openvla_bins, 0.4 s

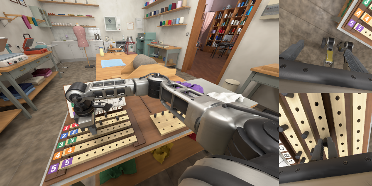R -213 174 437, 0 84 54, 36 51 -78, 12. L -357 206 151, 0 84 55, 81 -32 49, 110. Base. Head -36 33. Camera 438, 0 -84 -55

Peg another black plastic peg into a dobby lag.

128 139 135 128 128 128 0 128 128 128 128 128 128 255 128 128 128 128 128
